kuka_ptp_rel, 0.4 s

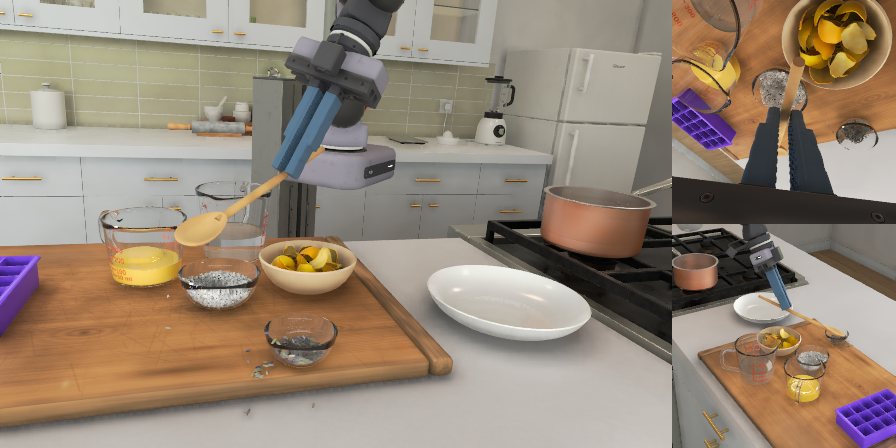R joints 57 32 75 -30 58 42, 267 -539 192, -20 -47 -86, 97 -1 -22, 10. Torso joints 847. Camera 630 -1089 303, -44 85 -27, 88 48 6

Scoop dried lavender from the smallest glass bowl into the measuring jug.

PTP_REL {A1 -1.96, A2 3.13, A3 -4.12, A4 -3.60, A5 3.16, A6 -12.96}
GRIP(0.0)
